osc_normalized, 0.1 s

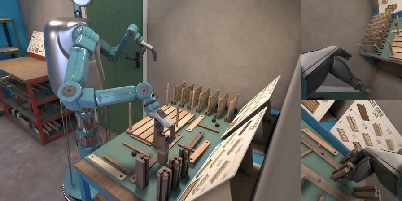R 275 -627 156, 0 0 -100, 50 -87 0, 24, tips 15 26 124, 22 64 126, 4 66 125. L 471 53 325, 0 0 -100, -100 1 0, 96, tips 15 12 123, 21 -106 124, 4 -106 125. Base. Camera -56 -1232 655, 36 83 -43, 92 -39 2

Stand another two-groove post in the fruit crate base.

[0.072, 0.040, 0.082, -0.002, -0.001, 0.043, 0.81, 0.000, 0.000, 0.000, 0.000, 0.000, 0.000, 0.000, 0.000, 0.000, 0.000, 0.000, 0.000, 0.000, 0.000, 0.000, -1.00, 0.000, 0.000, 0.000, 0.000, 0.000, 0.000, 0.000, 0.000, 0.000, 0.000, 0.000, 0.000]
